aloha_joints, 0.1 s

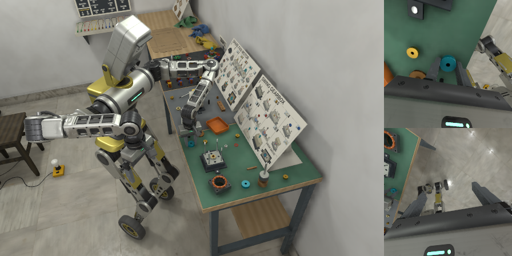R joints -19 127 34 105 -54 89 -147, 380 -309 293, 0 0 -100, 0 -100 0, 110. L joints 89 36 -109 124 -102 74 45, 323 108 16, 0 0 -100, -70 -71 0, 36. Torso joints 389. Base. Camera 890 -758 1055, -40 63 -67, 86 50 -5
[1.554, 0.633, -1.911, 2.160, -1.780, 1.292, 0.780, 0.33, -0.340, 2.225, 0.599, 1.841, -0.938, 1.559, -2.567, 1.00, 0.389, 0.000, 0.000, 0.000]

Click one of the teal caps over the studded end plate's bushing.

[1.575, 0.640, -1.893, 2.174, -1.751, 1.309, 0.779, 0.00, -0.339, 2.224, 0.599, 1.842, -0.938, 1.559, -2.567, 1.00, 0.389, 0.000, 0.000, 0.000]
